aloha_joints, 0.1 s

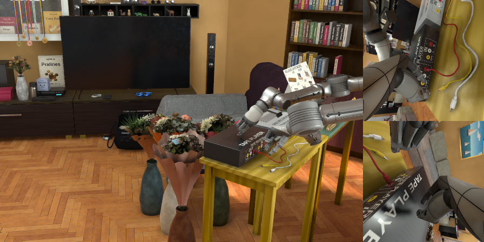R joints 73 19 -72 69 66 -35 -38, 796 117 113, 57 3 -82, -6 100 0, 7, tips 16 34 134, 17 68 135, 7 47 81, -11 43 72. L joints 67 56 -99 121 8 -67 65, 625 168 84, 36 37 -86, -79 60 -7, 11, tips 15 -31 134, 16 -70 135, 7 -46 79, -11 -44 71. Torso joints 712. Base. Camera 10 1738 795, 54 -77 -33, -82 -58 1
[1.176, 0.970, -1.721, 2.115, 0.140, -1.164, 1.127, 0.10, 0.015, -0.031, 0.134, 0.016, -0.070, 0.135, 0.007, -0.046, 0.079, -0.011, -0.044, 0.071, 1.268, 0.327, -1.263, 1.199, 1.157, -0.608, -0.655, 0.07, 0.016, 0.034, 0.134, 0.017, 0.068, 0.135, 0.007, 0.047, 0.081, -0.011, 0.043, 0.072, 0.712, 0.000, 0.000, 0.000]

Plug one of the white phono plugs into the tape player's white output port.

[1.163, 0.906, -1.717, 2.126, 0.196, -1.375, 1.191, 0.10, 0.015, -0.031, 0.134, 0.016, -0.070, 0.135, 0.007, -0.047, 0.080, -0.011, -0.044, 0.070, 1.268, 0.327, -1.263, 1.199, 1.157, -0.607, -0.655, 0.08, 0.016, 0.034, 0.134, 0.017, 0.068, 0.135, 0.007, 0.046, 0.080, -0.011, 0.044, 0.071, 0.712, 0.000, 0.000, 0.000]
